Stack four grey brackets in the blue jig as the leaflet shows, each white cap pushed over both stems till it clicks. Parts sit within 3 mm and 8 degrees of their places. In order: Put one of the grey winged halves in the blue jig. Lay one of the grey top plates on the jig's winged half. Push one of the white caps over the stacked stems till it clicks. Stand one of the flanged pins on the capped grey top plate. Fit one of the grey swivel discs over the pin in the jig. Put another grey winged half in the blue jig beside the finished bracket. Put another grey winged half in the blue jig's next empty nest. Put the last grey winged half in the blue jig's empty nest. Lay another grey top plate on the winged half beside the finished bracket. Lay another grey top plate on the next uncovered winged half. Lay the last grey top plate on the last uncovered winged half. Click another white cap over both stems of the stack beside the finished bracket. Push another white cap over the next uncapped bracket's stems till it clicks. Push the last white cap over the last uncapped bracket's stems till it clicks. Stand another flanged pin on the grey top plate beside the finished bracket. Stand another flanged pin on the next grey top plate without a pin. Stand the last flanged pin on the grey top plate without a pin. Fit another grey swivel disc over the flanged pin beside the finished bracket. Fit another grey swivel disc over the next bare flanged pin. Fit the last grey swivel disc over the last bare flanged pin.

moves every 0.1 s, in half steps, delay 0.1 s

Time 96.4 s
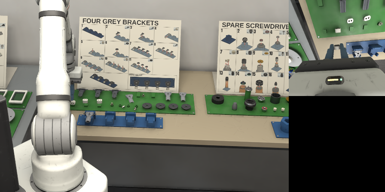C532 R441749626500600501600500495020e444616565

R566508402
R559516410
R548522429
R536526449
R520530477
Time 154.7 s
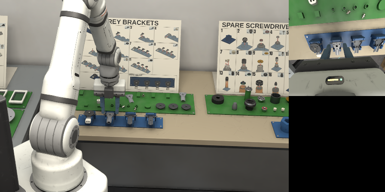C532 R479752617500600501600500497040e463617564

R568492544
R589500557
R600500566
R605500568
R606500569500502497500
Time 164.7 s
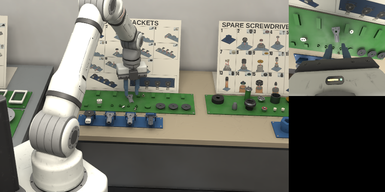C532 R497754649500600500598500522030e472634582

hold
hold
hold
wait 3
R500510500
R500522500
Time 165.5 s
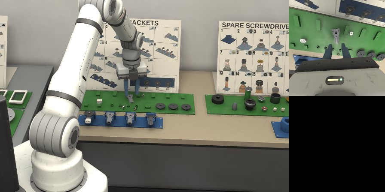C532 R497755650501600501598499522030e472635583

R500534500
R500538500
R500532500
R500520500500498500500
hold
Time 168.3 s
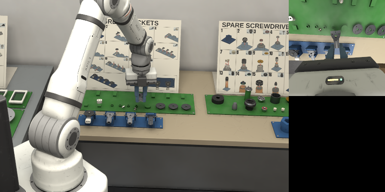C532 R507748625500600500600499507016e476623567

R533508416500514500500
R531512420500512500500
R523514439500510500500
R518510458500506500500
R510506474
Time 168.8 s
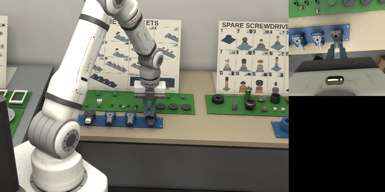C532 R514751607500600501600500497016e480619559

R506504485499502498500
R504502492
hold
hold
hold
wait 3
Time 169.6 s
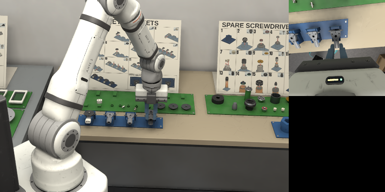C532 R515752604501600500600499496016e480619558

R500508500
R500514500
R500518500
R500516500
R500514500
R500512500
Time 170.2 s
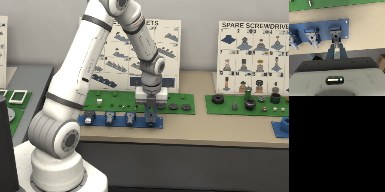C532 R515755604501600500600499496016e482621560

hold
R499502498
hold
R500500500
hold
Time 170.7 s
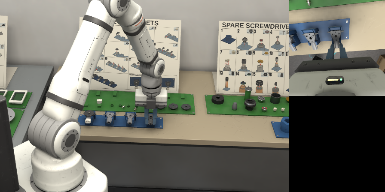C532 R515757604501600501600499496016e482622561

hold
R500500500500500500509
hold
hold
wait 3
R500488500
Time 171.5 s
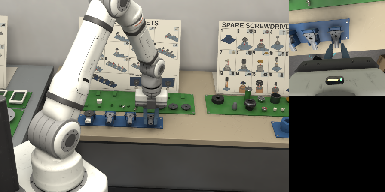C532 R515757604501600500600499496025e482622561

R497478500500500500505
R488470504
R476468511
R453478524
R429490536
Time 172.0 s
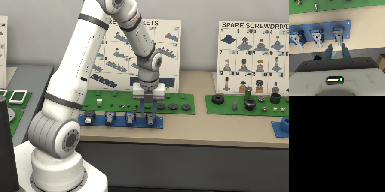C532 R510750607501600501600499496030e477618559

R406498546
R393500551
R387500556
R387500556501500502500
R387500556
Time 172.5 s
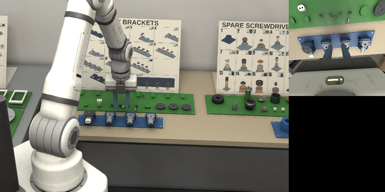C532 R482750621501600500600499496030e463618565

R387500556
R386500559
R388502555
R396506552
R408510548
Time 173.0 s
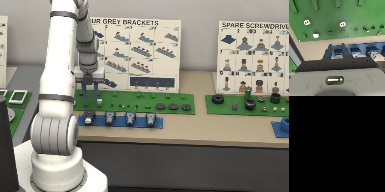C532 R453750636501600501600499496030e449622573

R427512537
R449512525
R470508516
R482506509
R492502506
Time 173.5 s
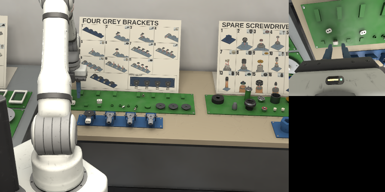C532 R440753642500600501600500496030e443626578

R497500502
hold
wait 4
R500508500
R499518498
R499528498500498500500
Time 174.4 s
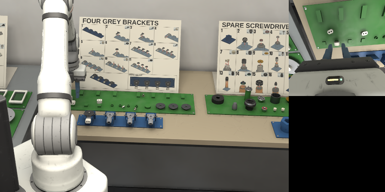C532 R440754642500600501600500496030e442627579

R500532500
R500526500
R500516500
hold
hold
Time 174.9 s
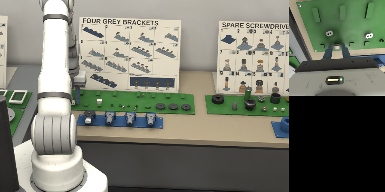C532 R439761642500600501600500497030e442630582

R500500500500500500482
hold
hold
hold
hold
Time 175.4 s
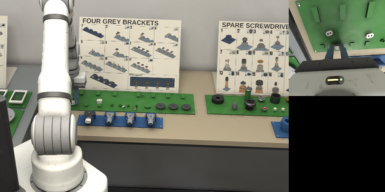C532 R439761642500600501600500497020e442630582

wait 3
R500490500
R502478499
R508464491
R518456478
R538456457
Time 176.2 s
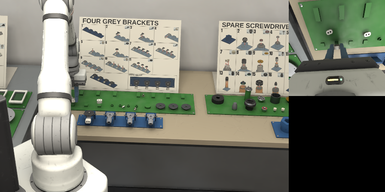C532 R441755641500600501600500497020e443625577

R554464437
R568478421
R576490412
R581498408499502498500
R581500408
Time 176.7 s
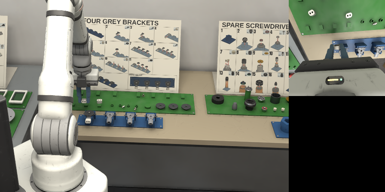C532 R457749622500600501600500497020e452615563

R576508412
R571518419
R556524435
R541528455
R524532481
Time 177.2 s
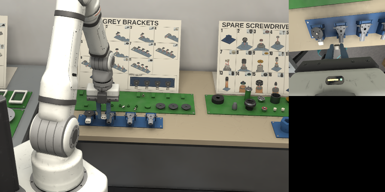C532 R476753601500600501600500496020e461613557

R508532501
R501520512500502500500
R500508510
hold
R500500503
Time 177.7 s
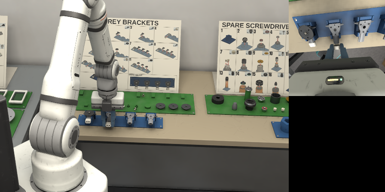C532 R477758602500600501600500495020e463616561

hold
hold
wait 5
R501500504
R500500510
R500500513
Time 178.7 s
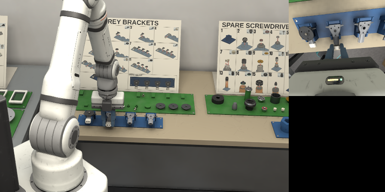C532 R477758603500600501600500495020e463616562

R500500510
R499500506
hold
hold
hold
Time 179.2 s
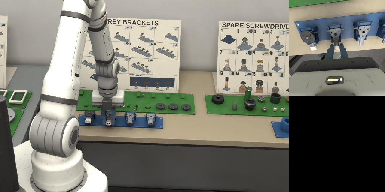C532 R477758604500600501600500495020e463617563

R501498504
R500498510
R500500513
R500500513
R502500509
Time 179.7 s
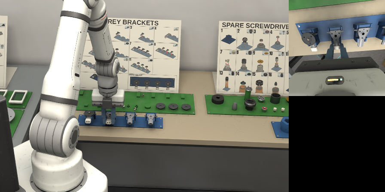C532 R477758606500600500600500495020e463617564

hold
R501500504
R501500502
R500500497
R501500494
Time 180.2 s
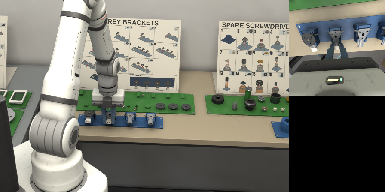C532 R477758606500600501600500496020e463617563

hold
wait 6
R500500500
R501500502500500500510
R501500502500500500509
hold
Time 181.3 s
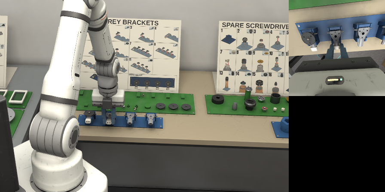C532 R477758606500600501600500496029e463617563

hold
hold
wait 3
R500490500
R498478501
R492468509499498498500
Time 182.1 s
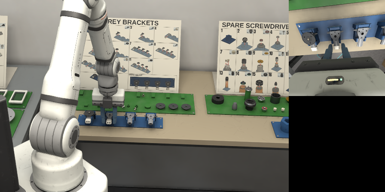C532 R477756606500600501600500495029e462616561

R482466519497496500500
R467474539494496499500
R452486558490494497500
R437494575485488497500
R429496584480484498500
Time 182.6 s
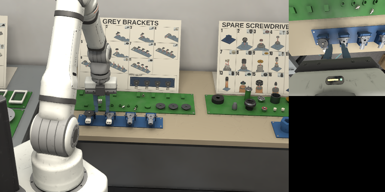C532 R467750618502600494600498502029e455617566

R424498588480484498500
R424500591480484498500
R422502592479484499500
R424504591480484500500
R430508583483486501500
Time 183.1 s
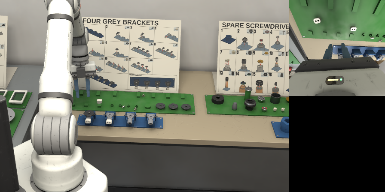C532 R447750642506597475598498517029e444633585

R439514571487490500500
R454516554492492499500
R467514539496494501500
R480508523497498502500
R490504513
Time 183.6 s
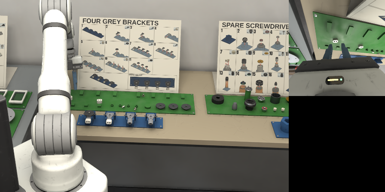C532 R435754656508594467597500524029e438647596

R495502507500498500500
R497500502
R498500501500500500500
hold
hold
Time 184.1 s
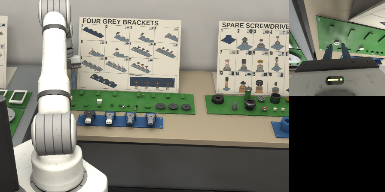C532 R434754656508594467597500524029e437649597

hold
hold
R502510496500502500500
R501520492500504500500
R503532488500506500500
R503534488
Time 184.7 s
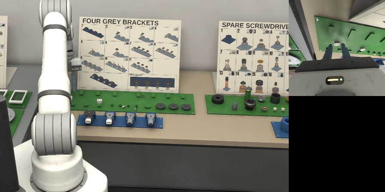C532 R435759654507594467598500521029e438650598

R503528490500502500500
R501518494
R502508496
hold
R500500500
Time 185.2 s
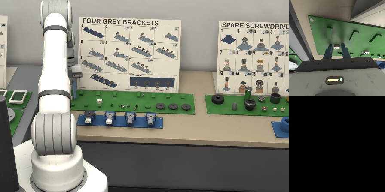C532 R435762653507594467598500521029e438651598

R500500500500500500483
hold
hold
hold
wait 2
R500490500
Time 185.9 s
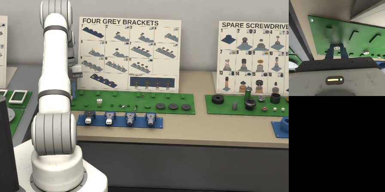C532 R435762653507594467598500521020e438651598

R499482498
R502482499507494505500
R502488499516484513500
R501494502531468526500
R497498505544454537500
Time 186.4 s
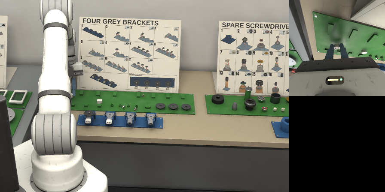C532 R435759654501598479594506533020e440643593

R497498505548452538500
R495498504545454538500
R495498504543456535500
R497496502540460532500
R496496501536462530500
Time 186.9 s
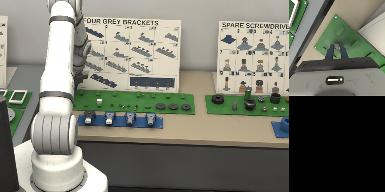C532 R434759655470595513569512572020e449633585

R494496502536460530500
R494496502540460532500
R497498502537464527500
R500508500524478517500
R500516497510490510500
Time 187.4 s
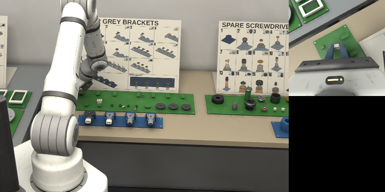C532 R434759655444579526542500591020e458636587

R500516497
R500510497
R500504500
hold
hold
R500500500500498500510
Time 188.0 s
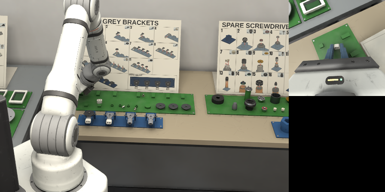C532 R434761654442577526541499591020e459638588

hold
hold
hold
hold
hold
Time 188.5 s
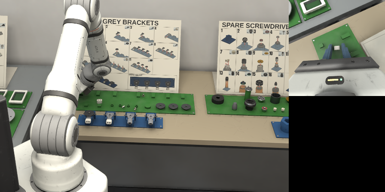C532 R434762654442577526540499592030e459638589

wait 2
R500490500
R500480500
R497470500500502497500
R497470500497500492500
R498482497486500473500
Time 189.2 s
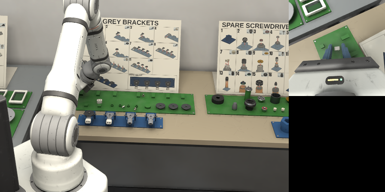C532 R434756654444579525540499592030e458634585

R502492496478500453500
R503494498477500445500
R506496498475500443500
R508496501478500446500
R506494501484500457500
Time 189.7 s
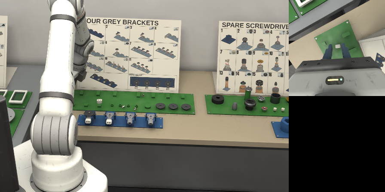C532 R434755654484599507540500592030e445631583

R504496499489502470500
R504498499494502482500
R502500499495500491500
R500500500
hold
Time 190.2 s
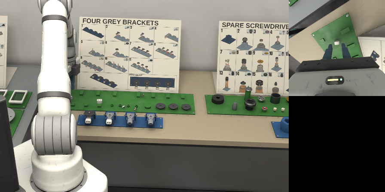C532 R435754654500600501540499592030e440632584

hold
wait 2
R500510500500498500500
R498522501500496500500
R498532501500496500500
R498534501
